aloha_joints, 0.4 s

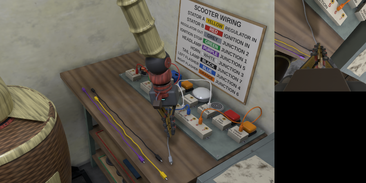R joints 114 26 43 87 -34 17 -20, -243 -510 103, -21 -9 -97, -85 -47 23, 0. Torso joints 387. Base. Camera -707 133 806, 58 -59 -56, -71 -71 0
[1.985, 0.461, 0.754, 1.514, -0.602, 0.290, -0.342, 0.00, 0.387, 0.000, 0.000, 0.000]

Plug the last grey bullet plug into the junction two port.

[1.963, 0.514, 0.687, 1.502, -0.558, 0.391, -0.448, 0.16, 0.387, 0.000, 0.000, 0.000]
